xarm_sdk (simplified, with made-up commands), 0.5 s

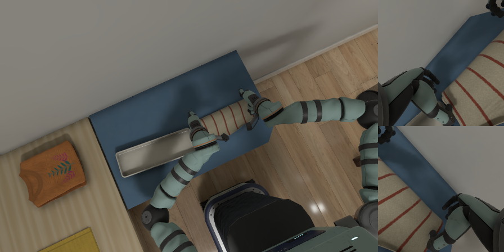R 580 -132 830, 0 0 -100, 100 1 0, 35, tips 13 6 94, 13 72 95, 5 36 62. L 577 82 830, 0 0 -100, -100 -1 0, 35, tips 13 -6 94, 12 -72 95, 5 -37 62. Base. Camera 425 177 1845, 16 -7 -99, -41 -91 0
right.set_servo_cartesian([579.6, -132.2, 830.5, 179.7, -0.2, 90.5])
right.set_gripper_position(372)
right.move_thumb(12.6, 6.3, 93.9)
right.move_index(12.7, 72.0, 95.1)
right.move_middle(5.5, 36.4, 62.1)
left.set_servo_cartesian([577.2, 82.1, 829.9, -179.9, -0.1, -89.3])
left.set_gripper_position(373)
left.move_thumb(12.7, -6.3, 94.1)
left.move_index(12.3, -71.7, 95.0)
left.move_middle(5.4, -36.8, 62.3)
base.move(0.0, 0.0, 0.0)

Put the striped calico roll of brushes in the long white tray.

right.set_servo_cartesian([580.1, -139.2, 795.4, 179.8, -0.2, 90.8])
right.set_gripper_position(229)
right.move_thumb(13.8, 15.6, 90.6)
right.move_index(13.9, 62.6, 91.4)
right.move_middle(5.5, 36.4, 62.2)
left.set_servo_cartesian([575.6, 76.2, 794.8, -180.0, -0.1, -88.8])
left.set_gripper_position(233)
left.move_thumb(13.9, -15.2, 90.7)
left.move_index(14.0, -62.3, 91.3)
left.move_middle(5.4, -36.1, 62.1)
base.move(0.1, 0.0, 0.0)
